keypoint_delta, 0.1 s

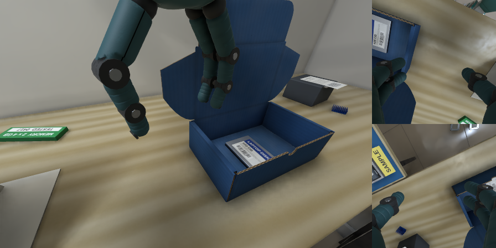R 348 48 152, -1 100 0, -100 -1 1, 88, tips 0 -53 146, 12 52 147, -12 52 147. L -6 75 145, 1 100 0, -77 1 -64, 81, tips 0 50 145, 12 -49 146, -12 -49 146. Base. Head 0 34. Camera 1046, 0 57 82, 100 0 0

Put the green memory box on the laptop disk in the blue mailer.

R500499500504500500495500500t500500500i500500500m500500500 L452501501508498493487500502t500500500i500500500m500500500 B500500500 E501500
